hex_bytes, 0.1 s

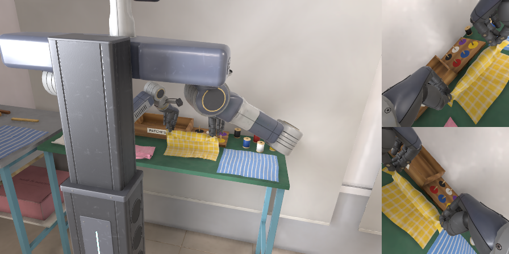R 116 527 1145, 1 100 1, -4 -1 100, 0, tips 15 37 123, 22 45 124, 4 47 125, -13 47 122, -28 49 109. L -68 527 1190, 0 100 1, -47 1 -88, 0, tips 15 -32 124, 19 -46 124, 4 -43 123, -13 -47 121, -28 -49 110. Base. Camera 631, 1 40 92, 100 -4 0

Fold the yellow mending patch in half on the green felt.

7FC80680A80A7F77FFFFF8008008008008008008008008008008008008008008007FB7F7810800800800FFF800800800800800800800800800800800800800800800800800800
